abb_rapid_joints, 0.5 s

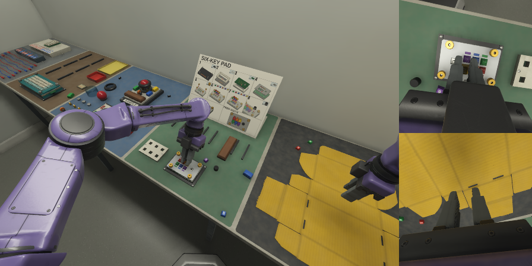R joints 139 113 54 129 30 139 97, 333 -440 153, 0 0 -100, -77 64 0, 24. L joints 97 10 66 70 -26 -116 -117, 483 61 75, -37 21 -90, 50 86 0, 14. Torso joints 745. Base. Camera 129 2 639, 66 1 -75, 2 -100 0
T_ROB_R: MoveAbsJ [138.9,113.1,53.6,128.5,29.5,138.6,97.2], vmax, fine, tool0;
T_ROB_R: g_MoveTo 24.1;
T_ROB_L: MoveAbsJ [96.9,9.5,66.2,69.8,-25.6,-115.6,-116.8], vmax, fine, tool0;
T_ROB_L: g_MoveTo 13.7;
Set_torso [745.0];
Set_base [0.0,0.0,0.0];

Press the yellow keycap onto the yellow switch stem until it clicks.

T_ROB_R: MoveAbsJ [138.9,113.1,53.4,128.5,29.5,138.4,97.3], vmax, fine, tool0;
T_ROB_L: MoveAbsJ [95.0,9.5,66.8,68.3,-27.9,-115.2,-117.7], vmax, fine, tool0;
T_ROB_L: g_MoveTo 9.9;
Set_base [-0.1,0.0,0.0];
